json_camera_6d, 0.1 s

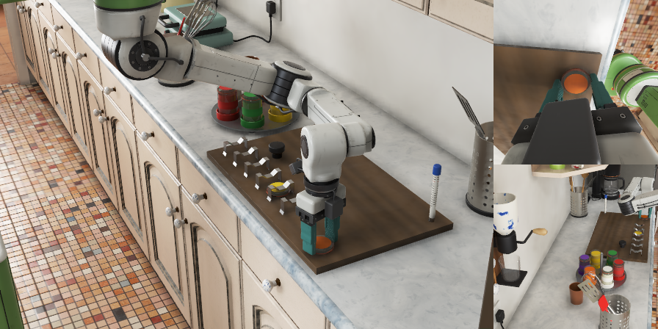R 151 156 1530, 4 87 49, -76 34 -56, 54. Base. Camera 1824, -3 -87 -49
{"arm": {"position": [0.151, 0.156, 1.530], "rotation": [0.653, 0.349, -0.672, -0.757, 0.342, -0.557], "gripper": 0.054}, "base": [0.000, 0.000, 0.000]}

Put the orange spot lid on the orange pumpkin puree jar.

{"arm": {"position": [0.150, 0.144, 1.531], "rotation": [0.653, 0.349, -0.672, -0.756, 0.342, -0.557], "gripper": 0.045}, "base": [0.000, 0.000, 0.000]}
